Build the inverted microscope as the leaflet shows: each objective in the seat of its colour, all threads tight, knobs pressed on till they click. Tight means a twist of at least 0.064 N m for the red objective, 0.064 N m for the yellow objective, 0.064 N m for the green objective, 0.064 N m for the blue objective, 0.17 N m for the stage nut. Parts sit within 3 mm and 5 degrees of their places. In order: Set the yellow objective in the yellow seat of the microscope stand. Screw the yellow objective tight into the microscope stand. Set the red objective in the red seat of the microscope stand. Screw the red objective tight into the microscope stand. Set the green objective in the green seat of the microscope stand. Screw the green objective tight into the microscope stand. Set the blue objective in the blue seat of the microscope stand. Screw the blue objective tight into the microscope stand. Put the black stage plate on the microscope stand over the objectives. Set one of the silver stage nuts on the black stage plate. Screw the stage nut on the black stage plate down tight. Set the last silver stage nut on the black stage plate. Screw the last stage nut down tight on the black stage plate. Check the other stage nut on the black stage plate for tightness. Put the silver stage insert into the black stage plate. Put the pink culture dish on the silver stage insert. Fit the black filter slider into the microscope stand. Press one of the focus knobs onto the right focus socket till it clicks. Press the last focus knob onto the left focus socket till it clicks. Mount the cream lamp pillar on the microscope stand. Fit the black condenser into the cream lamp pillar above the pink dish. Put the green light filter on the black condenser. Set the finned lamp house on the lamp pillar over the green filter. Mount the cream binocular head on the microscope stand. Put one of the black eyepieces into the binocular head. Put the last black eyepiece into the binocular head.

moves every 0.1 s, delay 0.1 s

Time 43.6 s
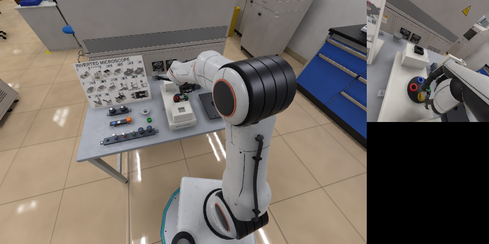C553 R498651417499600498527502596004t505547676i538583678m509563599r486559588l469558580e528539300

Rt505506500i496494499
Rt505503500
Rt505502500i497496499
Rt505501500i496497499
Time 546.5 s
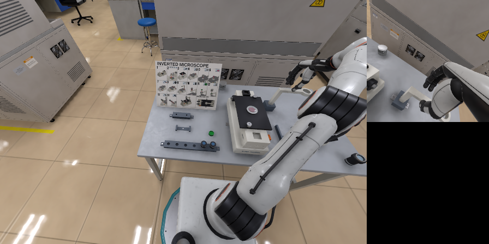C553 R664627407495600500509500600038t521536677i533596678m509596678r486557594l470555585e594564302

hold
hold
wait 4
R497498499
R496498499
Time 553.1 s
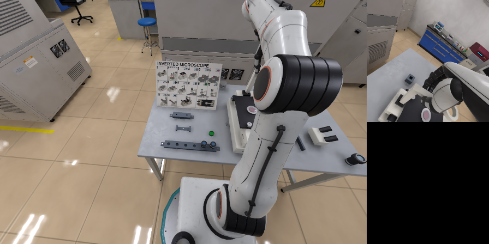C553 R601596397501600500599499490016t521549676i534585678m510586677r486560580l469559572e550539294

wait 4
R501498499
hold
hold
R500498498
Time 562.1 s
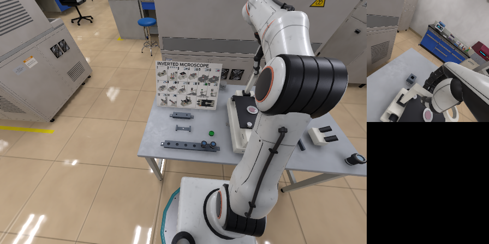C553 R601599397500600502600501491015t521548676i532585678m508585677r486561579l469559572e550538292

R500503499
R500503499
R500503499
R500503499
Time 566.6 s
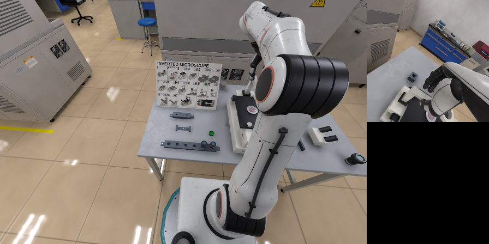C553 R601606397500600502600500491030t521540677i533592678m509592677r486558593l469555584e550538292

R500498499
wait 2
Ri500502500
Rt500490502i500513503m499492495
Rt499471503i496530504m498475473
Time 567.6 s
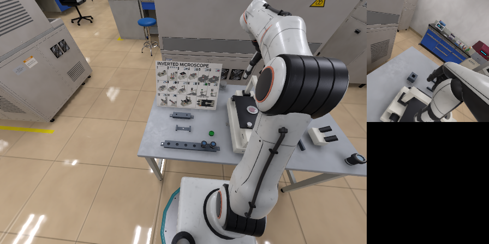C553 R601605397500600502600500491089t521493678i526643678m508563618r486558593l470556585e550538292

Rm500499492
hold
hold
R503492497t500504501i500496500
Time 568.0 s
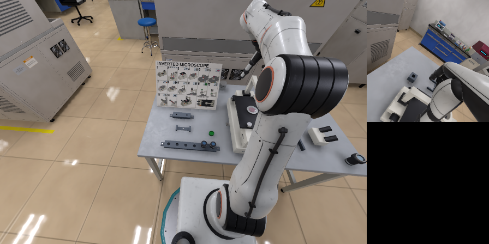C553 R601605397500600502600500491098t521484675i521644678m509562606r486558593l470556585e550538292

R508485493t500510502i500491501
R520483485500499500500t500513501i500491500
R532488478t500513500i500496498
R544497470500498500500t500510500
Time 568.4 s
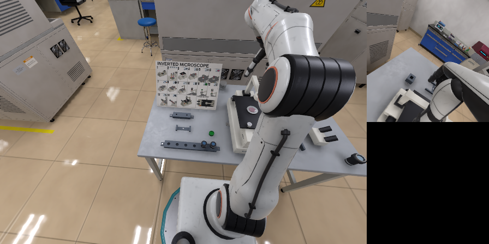C553 R607600393500600502600500492079t521496677i522631680m509562606r486558593l470556585e552537288

R551503465500496500500t500511500i500495499
R554509462500495500500t500512500i500490500
R554512462500494499500t500511500i500488500
R553515463500493499500t500510500i500489500
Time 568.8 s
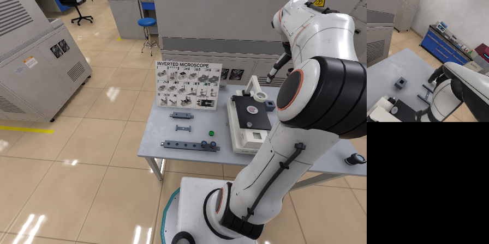C553 R629603378499600501600502498060t521511677i522623678m509562606r486558593l470556585e555533278

R552516464500493499500t500501500i500498500
R553518463501493498500t501513499i501488499m500500497r500500498l500500497
R552519464501493498500t500502500i500496500m500499500r500499500l500499500
R552521464500493498500t500503500
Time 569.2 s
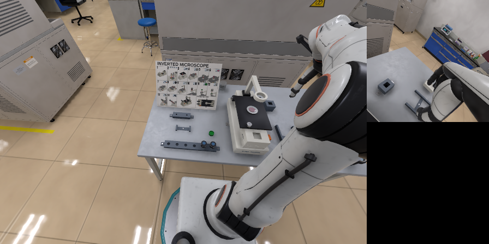C553 R652610363498600501600502510043t522522676i522611678m509562604r486558592l470556583e559533272

R551522464500493498500m500500502l500500501
R551523464500492498500
R552523464500492498500
R552524464500493498500
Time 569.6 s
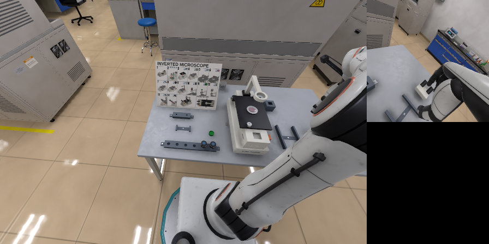C553 R674620348498600500598501522044t522521677i522612678m509562606r486557593l470555584e567534272

R551525465501493498500
R550526465501493499500
R549527465500493499500
R550528465500494498500
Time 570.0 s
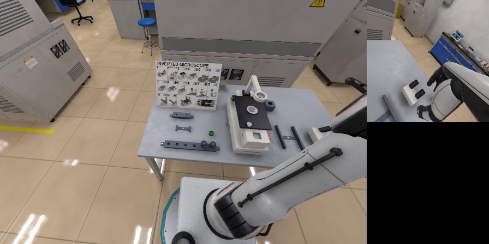C553 R693630335498600500595502532044t522521677i522612678m509562606r486557593l470555584e577538272

R549529466501495498500
R547531467501496498500
R544531469500497498500
R535528476
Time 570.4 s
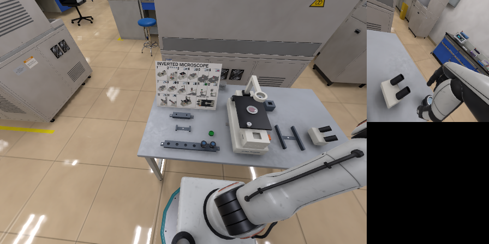C553 R716644319498600500591501540044t522521677i522612678m509562606r486557593l470555584e597550270

R524524483501499498500
R513518491
R506512496
R501506500
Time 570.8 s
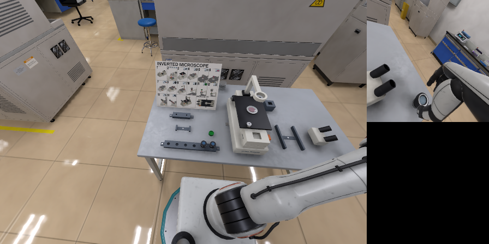C553 R721654317499600501591501542044t522521677i522612678m509562606r486557593l470555584e600556273

R499505500
hold
R499500501
hold
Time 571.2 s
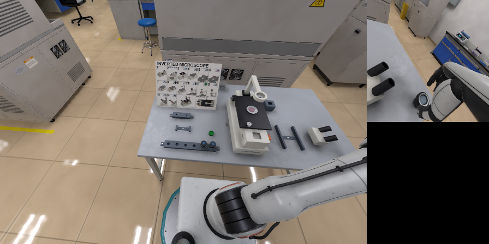C553 R722656317500600501591500542044t522521677i522612678m509562606r486557593l470555584e601556273

hold
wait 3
R498499501
hold
hold
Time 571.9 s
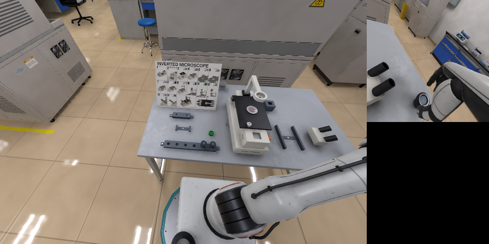C553 R722656317500600501591500542044t522521677i522612678m509562606r486557593l470555584e600556274

hold
R499496496499500500500
R499493492
R499495492
R499500494
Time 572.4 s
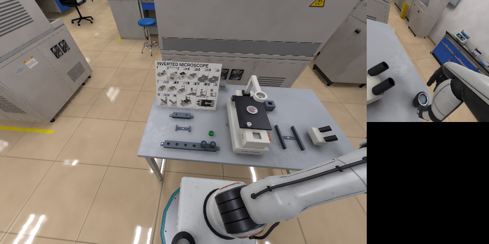C553 R722654315500600500591500542044t522521677i522612678m509562606r486557593l470555584e600555273

R499503497
R499502499
hold
hold
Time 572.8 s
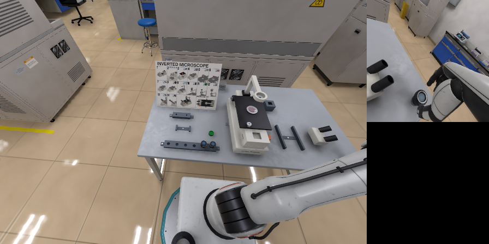C553 R726659316500600500591500542044t522521677i522612678m509562606r486557593l470555584e604559274

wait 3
R500508499
R500517499500501501500
R499520499
R499515500
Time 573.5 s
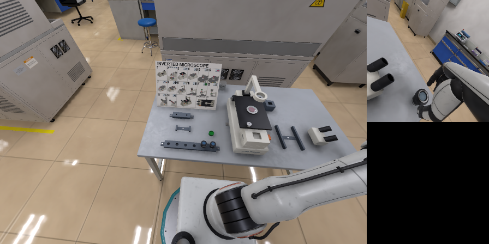C553 R724659312499600500591501541044t522521677i522612678m509562606r486557593l470555584e604556272

R499508500
R499503500
hold
Rt500504500i500497500
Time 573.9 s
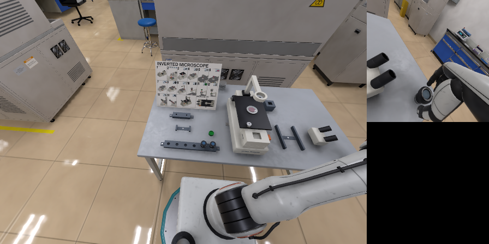C553 R722664314499600500591501541044t522521677i522612678m509562606r486557593l470555584e603558273

Rt500506500i500495500
Rt500506500i500495500
Rt500505500i500495500
Rt500504500i500495500
Rt500504500i500495500
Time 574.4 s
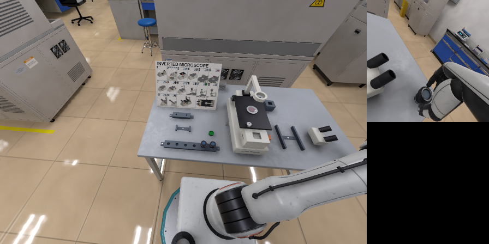C553 R722664314499600500591501541034t522528677i522606678m509562606r486557593l470555584e603558273

Rt500504500i500494500
Rt500499500i500494500
Rt500503499i500496499m500500499
Rt501513497i501489497m500500496r500501497l501501498
Rt501522495i501482495m500499495r500500496l501501496
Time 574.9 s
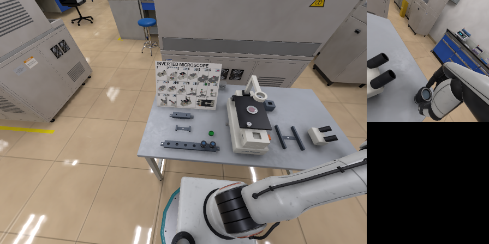C553 R722664314499600500591501541030t522530677i522601678m509562605r486557593l470555584e603558273

Rt501524495i502479495m500500495r500500496
Rm500500495r500500496l501501496
Ri503479495m500500496r500500496l501501497
Rm500500496r500501496l500501497
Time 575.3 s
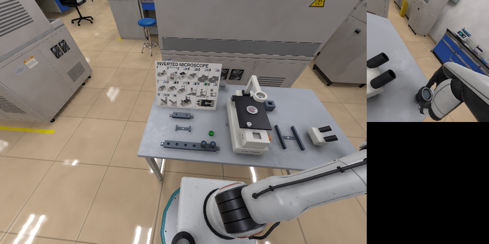C553 R722664314499600500591501541028t522532676i522600678m509562599r486557588l470557580e603558273

Rm500500496r499501496l500500497
Rm500500496r499501496l500501497
R499497500m500500496r499501496l500501497
R497490501
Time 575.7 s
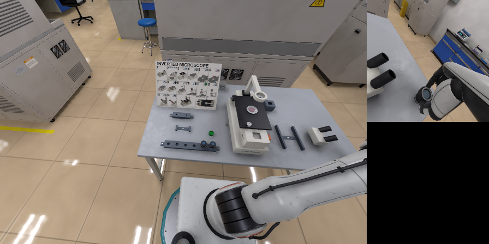C553 R722664314499600500591501541028t521532676i522600678m509562593r486558583l470558575e603558273

R493481503500499500500m500501497r500502498l500501497
R481471508500497499500
R468464514500495500500m500502498r500502499
R457460520500491500500
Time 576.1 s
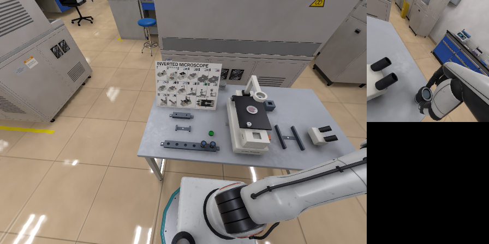C553 R716655317500600500590500544028t521532676i522600678m509563590r486560580l469559572e594551273

R453460522500486501500
R451462522500481501500
R450463523500477501500
R448464524500473502500
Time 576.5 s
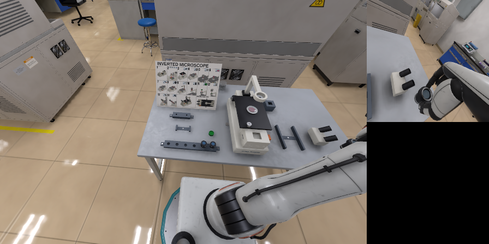C553 R700638321501600500578499563029t521532676i522600678m509564589r486560580l469559572e583539266

R447465524500471502500
R448466524500471502500
R447465524500472502500
R446466525500471502500
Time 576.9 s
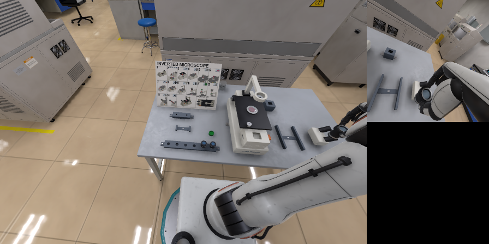C553 R681625330502600499550500586029t521532676i522600678m509564589r486560580l469559572e574536265

R446468524500471502500
R446469525500471503500
R445468525500471503500
R446470525500472503500
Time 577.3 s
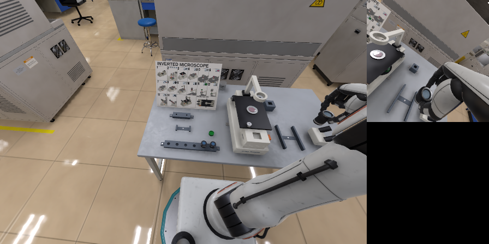C553 R655610342502600499504500600029t521532676i522600678m509564589r486560580l469559572e565533265

R445471525500472503500
R444472526500471503500
R443473526500472502500
R443476526500476502500
